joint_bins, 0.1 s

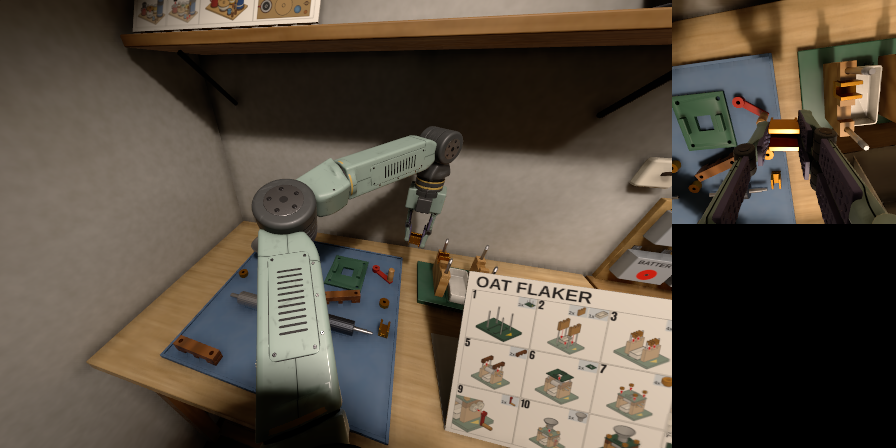R joints -20 112 85 80 69 98 -39, 745 -214 176, 0 0 -100, -40 -92 0, 29. Torso joints 601. Base. Camera 245 1 550, 83 1 -56, 1 -100 0

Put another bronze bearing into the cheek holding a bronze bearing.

137 130 130 127 126 127 113 51 128 128 128 128
